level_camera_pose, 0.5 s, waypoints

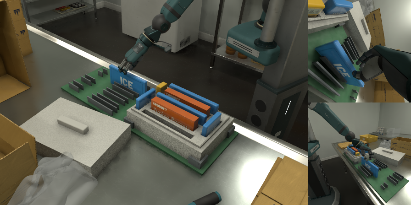R -97 617 1051, -35 89 29, -64 0 -77, 22, tips 16 31 123, 21 67 125, 4 68 125. Base. Camera 745, 1 60 80, 100 -2 0
R476654513465589529436500423022t500500500i500500500m500500500 B500500500

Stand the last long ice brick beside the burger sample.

R476660513465589529436500423028t499494500i500501501m500499500
